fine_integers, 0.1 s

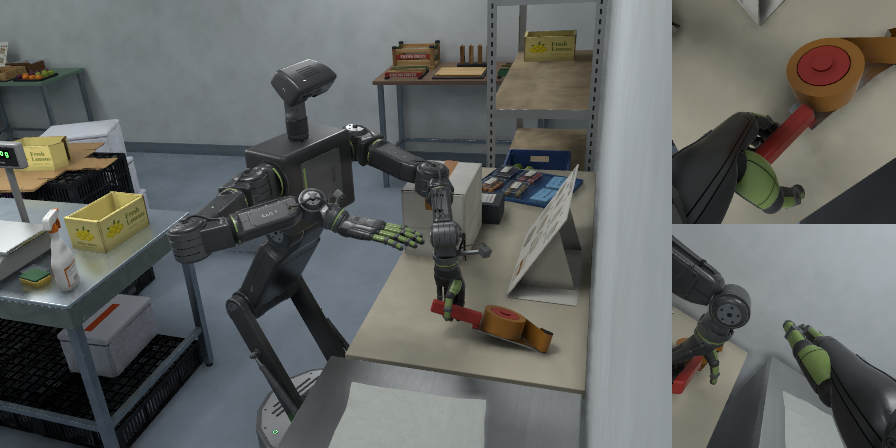R 480 -198 1097, 41 14 -90, 86 28 43, 30, tips 55 104 74, 27 143 97, 4 153 102, -18 145 98, -40 122 85. L 564 -58 887, 16 -53 -83, 21 -81 55, 65, tips 15 -11 124, 21 -97 124, 4 -87 126, -12 -84 121, -28 -86 109. Base. Camera 1338 -1276 1845, -62 66 -42, 75 65 -9
47956,-19848,109687,16712,22950,5211,2968,5545,10367,7438,2686,14336,9684,418,15335,10196,-1786,14479,9755,-3952,12245,8487,56370,-5804,88651,25413,3300,1306,6532,1536,-1148,12386,2092,-9687,12416,414,-8672,12551,-1223,-8446,12124,-2800,-8647,10913,0,0,0

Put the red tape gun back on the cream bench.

47951,-19839,109686,16712,22952,5202,2927,5554,10362,7440,2682,14254,9728,436,15312,10213,-1789,14455,9739,-3945,12239,8542,56357,-5780,92610,25424,3299,1287,6419,1543,-1010,12389,2091,-8865,12529,415,-8761,12539,-1218,-8445,12117,-2790,-8670,10907,-1,12,2
